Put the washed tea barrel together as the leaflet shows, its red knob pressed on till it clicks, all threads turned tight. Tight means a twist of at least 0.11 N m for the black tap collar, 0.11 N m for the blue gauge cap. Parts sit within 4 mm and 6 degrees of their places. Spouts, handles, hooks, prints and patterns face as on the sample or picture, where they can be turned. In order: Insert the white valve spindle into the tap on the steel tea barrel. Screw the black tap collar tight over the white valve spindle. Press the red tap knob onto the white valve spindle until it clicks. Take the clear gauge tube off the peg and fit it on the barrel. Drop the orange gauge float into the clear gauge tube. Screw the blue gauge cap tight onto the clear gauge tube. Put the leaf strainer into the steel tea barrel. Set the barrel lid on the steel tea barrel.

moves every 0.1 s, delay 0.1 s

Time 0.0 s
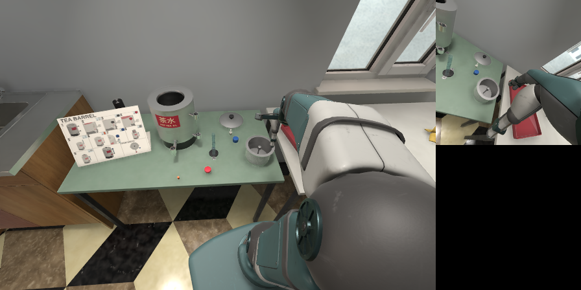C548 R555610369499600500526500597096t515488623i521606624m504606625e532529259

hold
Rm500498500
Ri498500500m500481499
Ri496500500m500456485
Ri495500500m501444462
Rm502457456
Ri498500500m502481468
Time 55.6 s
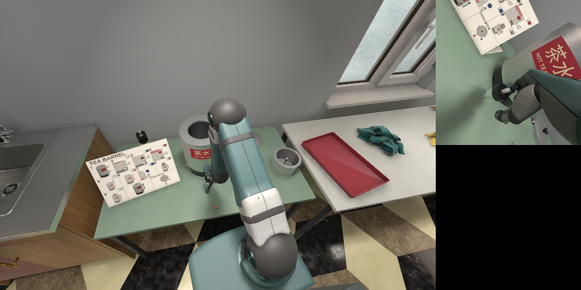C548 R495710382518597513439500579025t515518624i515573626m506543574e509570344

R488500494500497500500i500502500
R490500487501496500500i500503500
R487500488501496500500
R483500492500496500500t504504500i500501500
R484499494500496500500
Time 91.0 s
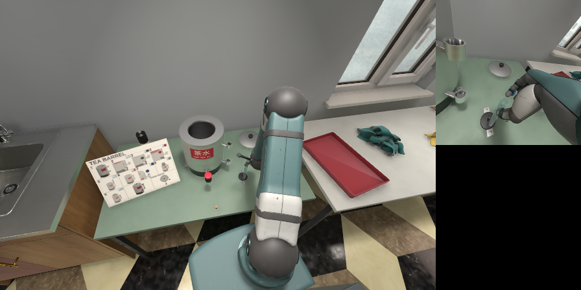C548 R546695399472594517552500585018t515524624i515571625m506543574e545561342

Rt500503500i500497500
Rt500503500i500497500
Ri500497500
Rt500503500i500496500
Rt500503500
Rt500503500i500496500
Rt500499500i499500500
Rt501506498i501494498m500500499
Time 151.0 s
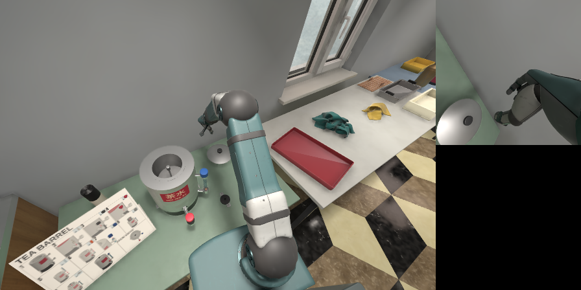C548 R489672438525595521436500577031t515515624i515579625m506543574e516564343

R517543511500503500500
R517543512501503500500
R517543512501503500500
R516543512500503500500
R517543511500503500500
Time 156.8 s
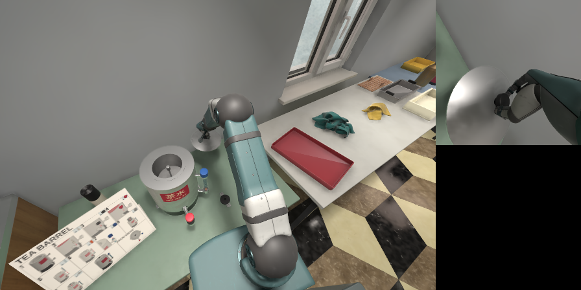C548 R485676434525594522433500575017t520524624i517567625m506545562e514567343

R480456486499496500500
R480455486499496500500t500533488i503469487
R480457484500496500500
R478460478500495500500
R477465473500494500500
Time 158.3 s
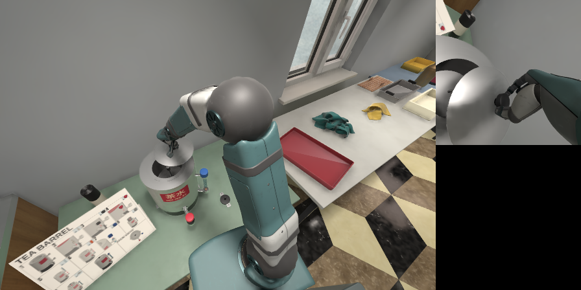C548 R451644382515594529411500546017t519524624i518567625m506545562e512536305

R484507466499493500500
R488509475499495500500
R492509486
R496508494
R499505498
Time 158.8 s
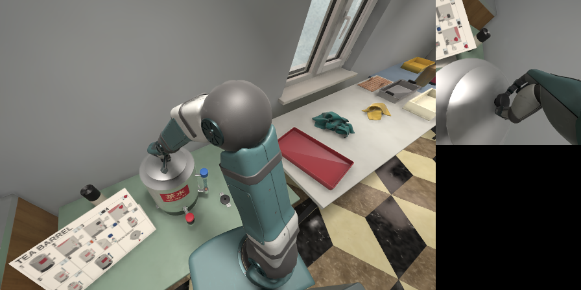C548 R445648369512594531407500537017t519524624i518567625m506545562e511535301

R500502499500500500500
hold
hold
R500499500
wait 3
R500504500
R500508499t501533488
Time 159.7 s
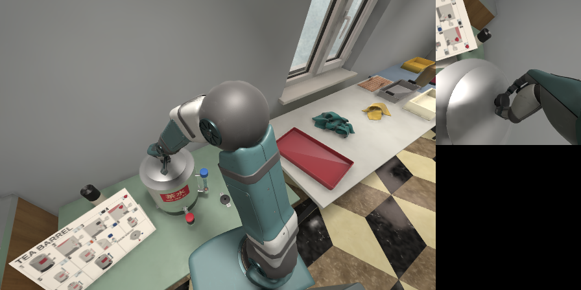C548 R444649368512594531407500537017t519524624i518567625m506545562e510536301

R500509499
R500508500
R500505500
hold
hold
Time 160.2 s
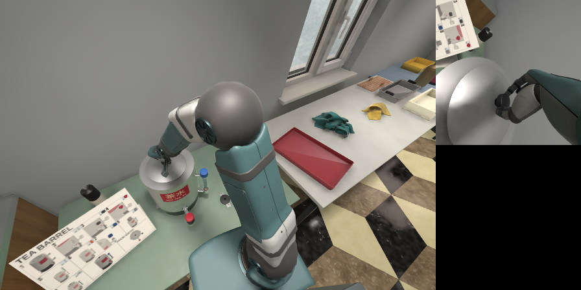C548 R444652368512594531407500537017t517524624i518567625m506545562e508537303

R500500501500499499500
R500498502501498498500
R499499502501497498500
R500500502501497498500
R500503501
R500505501
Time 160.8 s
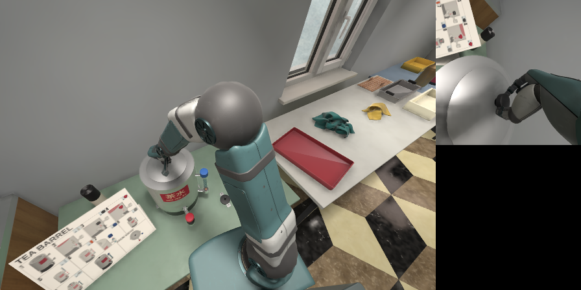C548 R444652369514594532406502534017t517524624i518567625m506545562e508537303

hold
hold
hold
Rt502525492i501475491
Rt501509498i500491498
Rt500499500i501501500
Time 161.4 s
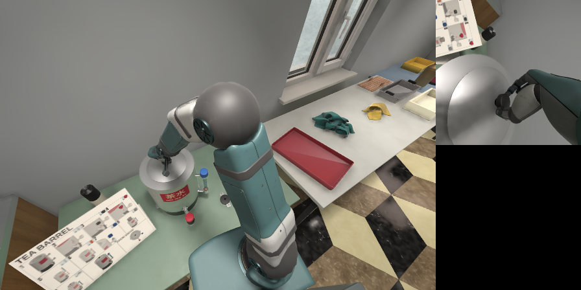C548 R444653369514594533406502533017t517524624i517567625m506545562e507538304

Rt501497500i502503500
Rt500495500i501505500
Rt499490500i499511500m500499505
Rt499492500m500498507
Rt499496500i498505500m500499508
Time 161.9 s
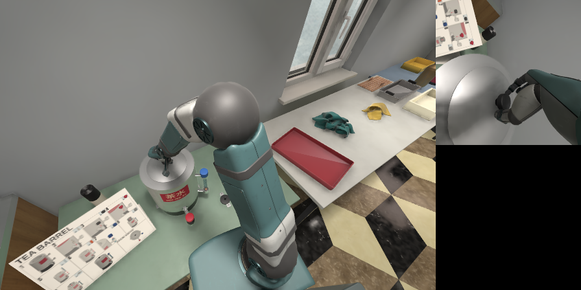C548 R444654369514594533406502533029t516516624i517576626m506544565e507538304

R500500500m500500507
Rt499501500m500500505
hold
hold
R501491500
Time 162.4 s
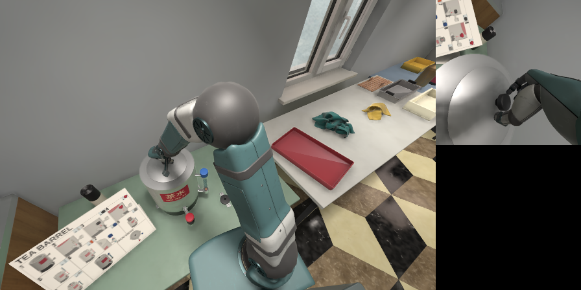C548 R444654369514594533406502533031t515515624i516579626m506543574e507538304

R504482500500501500500t500497500i500503500
R516478500500502500500
R529480499500504500500
R538482499500506500500
R542484500499507500500
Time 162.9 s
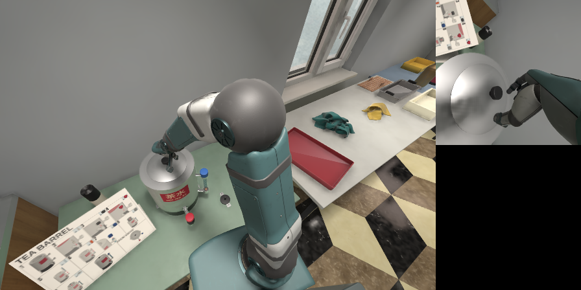C548 R452645369515593532407502537035t515512624i516581626m506543574e514534298

R538486500499507499500
R531489501500506499500
R520493502500504500500
R512497502
hold
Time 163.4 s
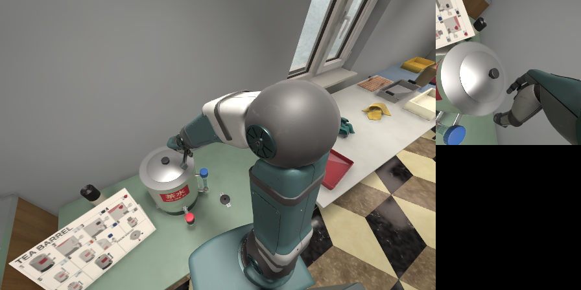C548 R468639369518594530411502546035t515512624i516582626m506543574e524530290

R502500501
R501500500500500500500
hold
hold
hold
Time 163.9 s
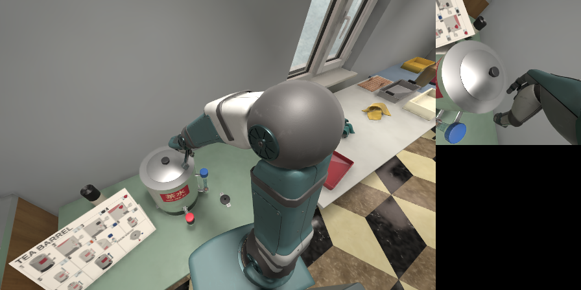C548 R469639369519594530412503547035t515512624i516582626m506543574e525529290

hold
hold
hold
hold
hold
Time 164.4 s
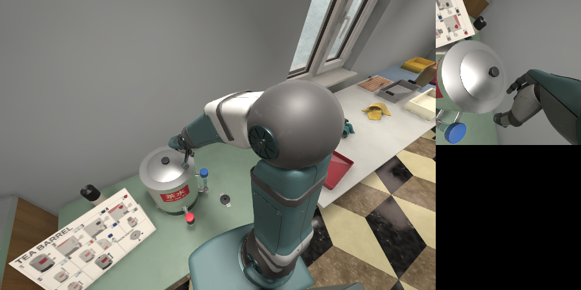C548 R469639369519594530412503547035t515512624i516582626m506543574e525529290

hold
hold
hold
hold
hold
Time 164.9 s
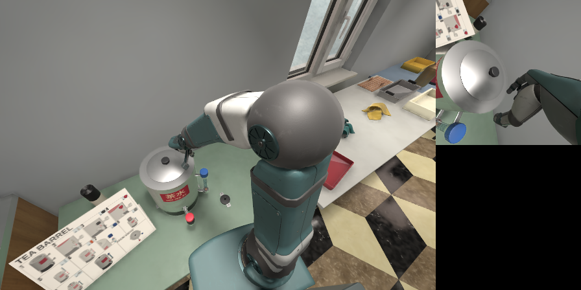C548 R469639369519594530412503547035t515512624i516582626m506543574e525529290

done
